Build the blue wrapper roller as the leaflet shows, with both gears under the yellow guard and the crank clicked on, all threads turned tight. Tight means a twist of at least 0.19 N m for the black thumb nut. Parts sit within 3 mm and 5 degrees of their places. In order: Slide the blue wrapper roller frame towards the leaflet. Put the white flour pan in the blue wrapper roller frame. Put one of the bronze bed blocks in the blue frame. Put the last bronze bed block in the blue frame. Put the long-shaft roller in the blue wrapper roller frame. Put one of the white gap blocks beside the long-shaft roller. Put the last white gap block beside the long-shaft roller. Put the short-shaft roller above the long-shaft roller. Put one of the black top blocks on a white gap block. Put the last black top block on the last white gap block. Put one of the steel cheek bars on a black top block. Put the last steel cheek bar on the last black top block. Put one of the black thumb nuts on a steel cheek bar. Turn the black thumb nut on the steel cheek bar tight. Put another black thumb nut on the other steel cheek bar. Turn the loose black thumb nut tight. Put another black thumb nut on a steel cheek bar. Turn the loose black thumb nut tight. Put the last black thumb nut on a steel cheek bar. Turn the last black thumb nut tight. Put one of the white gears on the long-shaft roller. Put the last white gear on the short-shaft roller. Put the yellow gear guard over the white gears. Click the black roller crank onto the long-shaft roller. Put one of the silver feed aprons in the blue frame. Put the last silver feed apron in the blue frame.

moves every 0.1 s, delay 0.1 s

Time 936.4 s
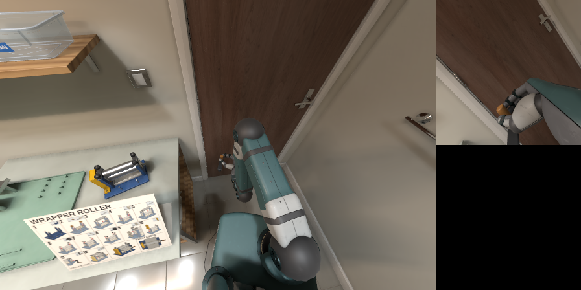C554 R503684356420514558558500581013t515532624i521561625m504560626e523595324

B520502532
R501499499 B515501524
B510501515
R501499500 B505501508
hold
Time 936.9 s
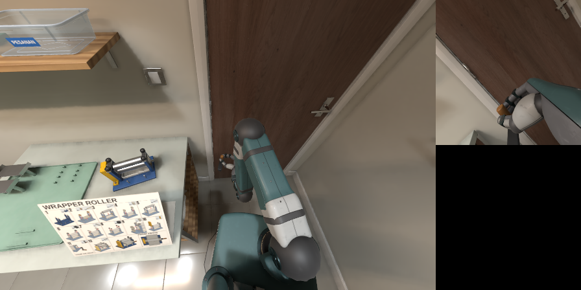C554 R504684356420514558559500581013t515532624i521561625m504560626e522595325

hold
hold
R496499500500499494500 B500500500
R492498500499497488500
R489497500499495483500t502522492i500486495m500492496
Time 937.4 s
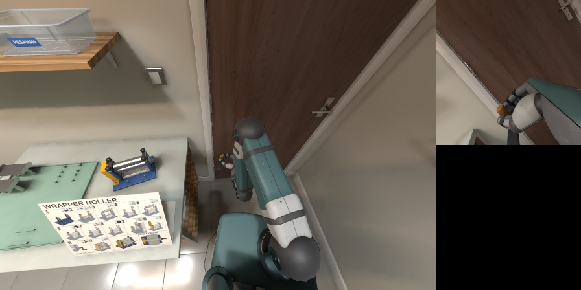C554 R503684357420518557558497582013t515532624i521561625m504560626e522594325

R488497500499495481500
R488498500500494481500
R487498500500493481500
R487497500499493481500
R487497500499492481500
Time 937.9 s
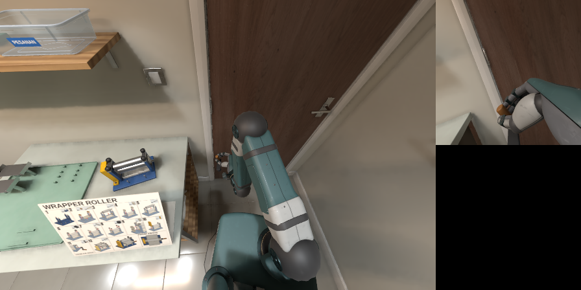C554 R497684357425545549545480587013t515532624i522560625m504560625e520583320

R487498500500492481500
R486498500500491482500
R486498500500491482500
R487497500500491482500
R487498500500490482500
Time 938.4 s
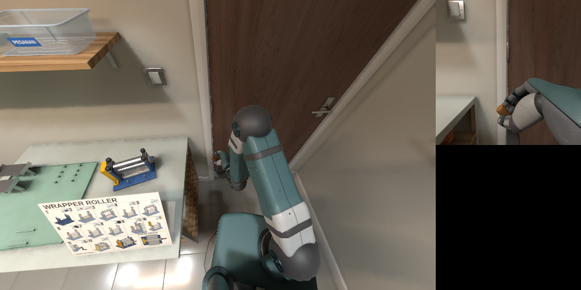C554 R490684356438568538522469592013t515532624i522560625m504560625e519572312

R487498500501490483500
R486498500501489483500
R486498500501489483500
R486498500501489483500
R487498500501488483500
